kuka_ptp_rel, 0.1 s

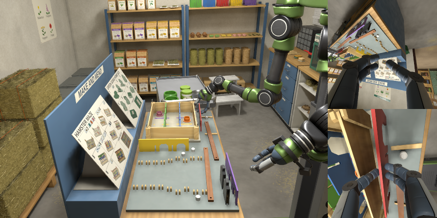R joints 51 -1 97 44 -60 123, 448 -523 949, 26 -2 -96, -96 7 -27, 11, tips 0 -14 145, 12 14 146, -12 13 147. L joints 60 8 129 41 -97 -155, 406 465 1215, 47 -50 -73, 68 73 -7, 15, tips 0 17 145, 12 -15 146, -12 -15 146. Torso joints 781. Base. Camera 672 1141 1710, 1 -91 -40, -100 0 -4

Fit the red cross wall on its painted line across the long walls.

R: PTP_REL {A1 -1.08, A2 1.37, A3 -0.41, A4 -3.64, A5 -2.27, A6 2.99}
R: GRIP(3.5)
L: GRIP(15.3)
